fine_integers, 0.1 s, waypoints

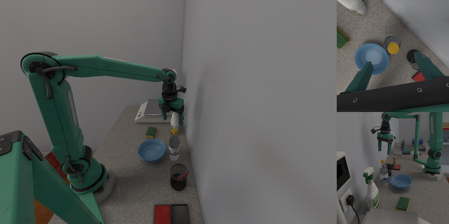R 390 -149 285, 12 -5 -99, 16 -98 7, 85. Camera 44 -457 610, 61 60 -51, 70 -71 0
39047,-14886,28470,30699,2557,1797,8544

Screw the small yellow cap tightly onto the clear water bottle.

36585,-13803,30470,29330,2439,5008,9044
